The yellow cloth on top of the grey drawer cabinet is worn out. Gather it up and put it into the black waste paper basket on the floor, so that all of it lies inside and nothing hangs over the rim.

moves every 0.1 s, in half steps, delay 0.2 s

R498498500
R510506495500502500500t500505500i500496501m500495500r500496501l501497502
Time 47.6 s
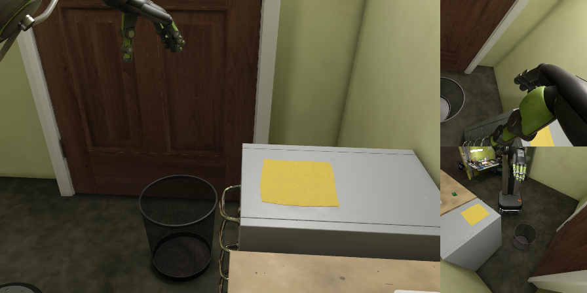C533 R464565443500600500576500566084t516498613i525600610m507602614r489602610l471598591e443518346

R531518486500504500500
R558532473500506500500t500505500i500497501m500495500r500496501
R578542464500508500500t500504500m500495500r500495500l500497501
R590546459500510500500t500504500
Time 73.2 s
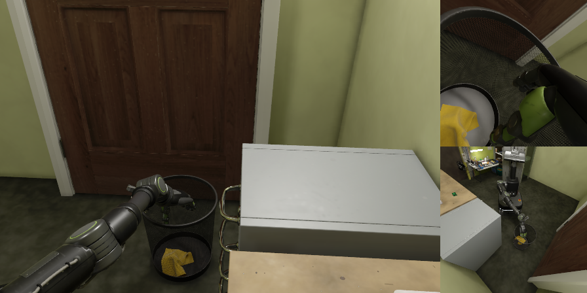C533 R465712485501600500558499581079t516501613i525595611m506598614r489597612l472592594e436648388

R491386483
R489392481
R491406481
R493430484
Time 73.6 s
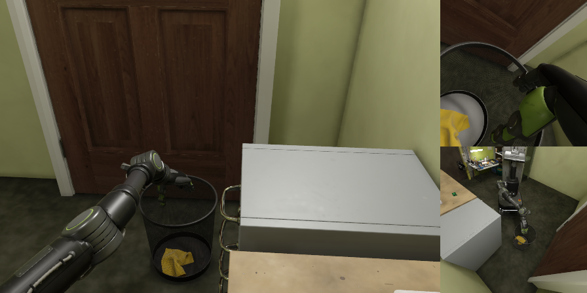C533 R464693483501600500558499581079t516502613i525595611m506598614r489597612l472592594e438639384

R497462490
hold
hold
R498500500
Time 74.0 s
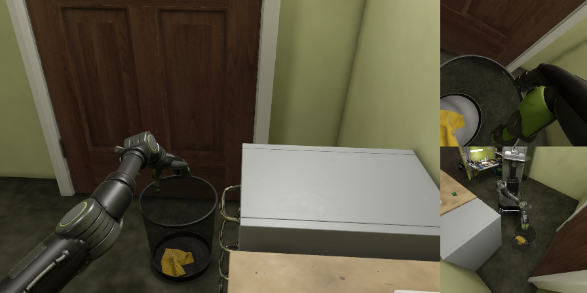C533 R463678480501600500558500581079t516502613i525595611m506598614r489597612l472592594e438631380

hold
hold
hold
hold
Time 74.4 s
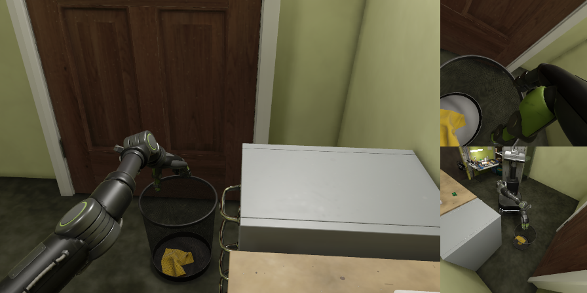C533 R463678480501600499558500581079t516502613i525595611m506598614r489597612l472592594e438631381

hold
hold
hold
hold
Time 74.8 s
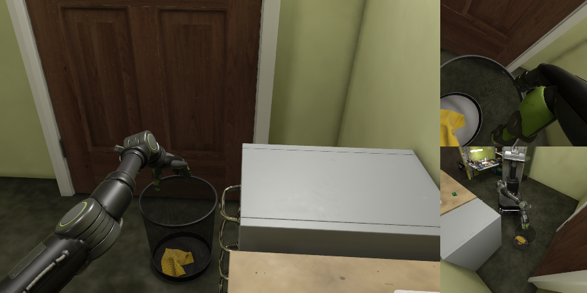C533 R463678480501600500558500581079t516502613i525595611m506598614r489597612l472592594e438631380

hold
hold
hold
hold
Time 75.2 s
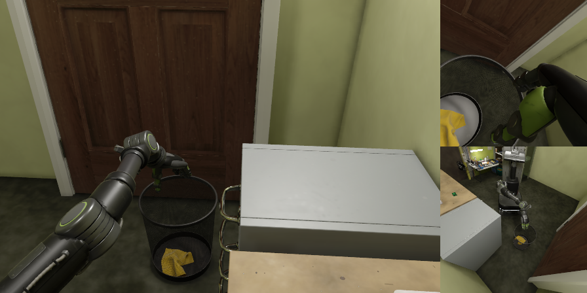C533 R463678480501600500558500581079t516502613i525595611m506598614r489597612l472592594e438631380

done
